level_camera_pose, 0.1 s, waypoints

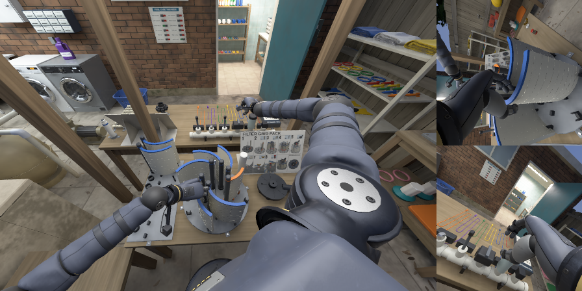R 159 498 790, -13 87 48, -5 -49 87, 34, tips 15 22 124, 23 72 126, 6 72 125, -10 40 66, -21 39 59. L -92 599 295, -3 86 51, -98 7 -17, 35, tips 14 -22 125, 24 -71 125, 6 -72 126, -10 -41 63, -22 -40 57. Base. Head -40 46. Camera 1591, 0 72 69, 100 0 0
R540625447487587548495451587034t500500500i500500500m500500500r500500500l500500500 L477650324497586551402507483035t500500500i500500500m500500500r500500500l500500500 B500500500 E500500

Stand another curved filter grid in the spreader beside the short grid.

R540625447487587548495451587035m500499500l500500499 L477640324497586551402507483035i500501500r500501502l500500501
